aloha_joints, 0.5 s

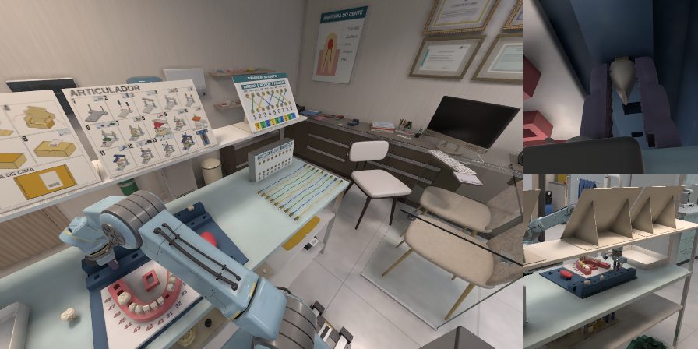R joints -23 55 6 71 -25 65 -77, 633 284 57, 0 -1 -100, 100 0 0, 17. Torso joints 510. Base. Camera 6 124 696, 61 -57 -56, -68 -73 0
[-0.408, 0.956, 0.109, 1.232, -0.429, 1.132, -1.342, 0.24, 0.510, 0.000, 0.000, 0.000]

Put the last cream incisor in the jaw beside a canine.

[-0.388, 0.808, 0.136, 1.428, -0.427, 1.077, -1.370, 0.00, 0.510, 0.000, 0.000, 0.000]
